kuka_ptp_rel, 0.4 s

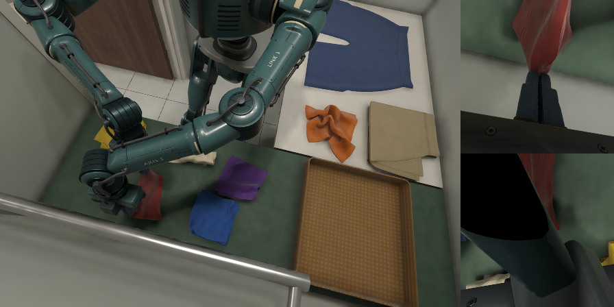R joints 87 15 -99 86 72 -70 60, 527 6 924, 30 9 -95, 28 -96 -1, 3. L joints 85 2 -96 47 75 -74 -115, 641 41 921, 28 9 -96, -28 96 0, 2. Torso joints 419. Base. Camera 575 290 1530, -33 -13 -93, -48 88 5

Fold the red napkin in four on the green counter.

R: PTP_REL {A1 2.30, A2 0.29, A3 1.94, A4 0.80, A5 2.75, A6 -3.14, A7 -0.79}
R: GRIP(6.0)
L: PTP_REL {A1 3.11, A2 0.40, A3 -0.35, A4 1.16, A5 2.82, A6 -2.44, A7 -0.20}
L: GRIP(5.3)
SET_torso({t1 0.9})
